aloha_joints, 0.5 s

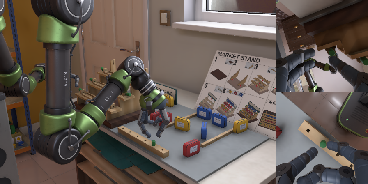R joints 0 -16 136 -38 -97 -138, 350 -302 935, -9 -10 -99, -55 84 -3, 0, tips 0 -16 147, 12 16 146, -12 -22 98. L joints 37 16 75 89 -106 150, 473 285 957, -23 -91 -34, 85 -36 38, 24, tips 0 21 145, 12 -20 147, -12 -20 147. Torso joints 646. Base. Camera -421 -873 1419, 73 60 -33, 63 -78 -3
[0.651, 0.280, 1.306, 1.562, -1.846, 2.616, 0.19, 0.000, 0.021, 0.145, 0.012, -0.020, 0.147, -0.012, -0.020, 0.147, -0.001, -0.277, 2.367, -0.668, -1.692, -2.417, 0.00, 0.000, -0.016, 0.147, 0.012, 0.016, 0.146, -0.012, -0.022, 0.098, 0.646, 0.000, 0.000, 0.000]

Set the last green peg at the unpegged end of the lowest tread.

[0.651, 0.279, 1.307, 1.562, -1.846, 2.615, 0.19, 0.000, 0.021, 0.145, 0.012, -0.020, 0.147, -0.012, -0.020, 0.147, 0.003, -0.300, 2.309, -0.653, -1.634, -2.369, 0.00, 0.000, -0.016, 0.147, 0.012, 0.017, 0.146, -0.012, -0.022, 0.097, 0.646, 0.000, 0.000, 0.000]
